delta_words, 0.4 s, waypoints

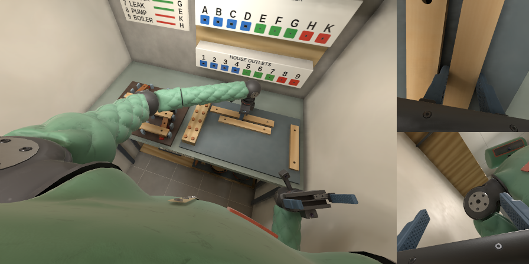R 300 411 55, -11 -98 -17, -99 12 -8, 110. L 256 753 576, 0 100 0, 32 0 95, 41. Base. Camera 1630, 0 85 52, 100 0 0

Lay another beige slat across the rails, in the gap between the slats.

L left 17 up 59 tipaway 0 close 10 B500500500
